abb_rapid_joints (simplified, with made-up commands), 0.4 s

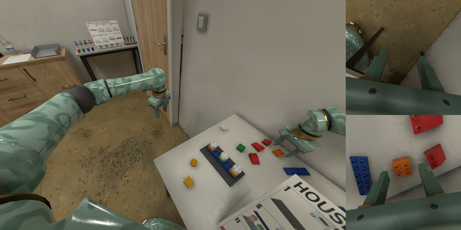R joints 104 42 -124 67 -95 72 -123, 589 -374 804, 1 -1 -100, 84 55 0, 52. L joints 86 36 -81 77 111 -106 -36, 588 236 853, 1 0 -100, 94 -34 1, 52. Torso joints 265. Base. Camera 173 26 1302, 66 23 -71, 32 -95 0
T_ROB_R: MoveAbsJ [103.9,42.1,-124.2,66.7,-94.5,72.4,-123.2], v10, fine, tool0;
T_ROB_R: g_MoveTo 51.6;
T_ROB_L: MoveAbsJ [85.7,35.9,-80.5,77.1,111.3,-105.6,-36.2], v10, fine, tool0;
T_ROB_L: g_MoveTo 51.6;
Set_torso [265.2];
Set_base [0.0,0.0,0.0];

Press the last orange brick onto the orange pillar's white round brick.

T_ROB_R: MoveAbsJ [100.1,41.0,-123.5,64.2,-94.1,69.7,-123.5], v80, fine, tool0;
Set_base [0.0,0.1,0.0];
